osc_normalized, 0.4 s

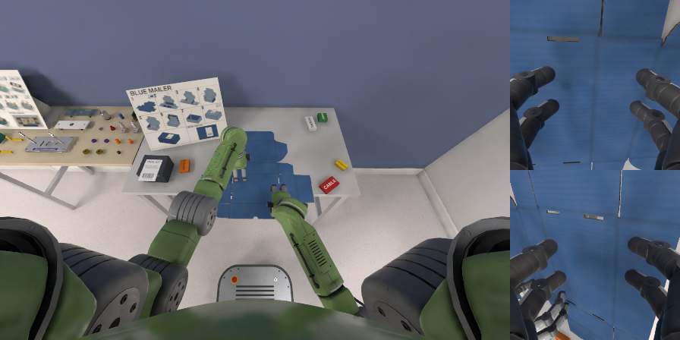R 415 -89 70, 54 5 -84, -84 2 -54, 65, tips 18 -42 146, 18 39 146, -18 39 147, -18 -39 147. L 574 64 42, 8 -5 -100, 100 2 8, 76, tips 18 46 147, 18 -46 147, -18 -45 147, -18 46 147. Base. Head 0 58. Camera 101 0 805, 53 0 -85, 0 -100 0

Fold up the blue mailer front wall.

[-0.324, 0.167, -0.168, -0.082, -0.061, -0.009, -0.05, 0.000, 0.000, 0.000, 0.000, 0.000, 0.000, 0.000, 0.000, 0.000, 0.000, 0.000, 0.000, -0.036, -0.175, -0.135, 0.074, 0.118, -0.019, -0.21, 0.000, 0.000, 0.000, 0.000, 0.000, 0.000, 0.000, 0.000, 0.000, 0.000, 0.000, 0.000, 0.000, 0.000, 0.000, 0.000, 0.000]
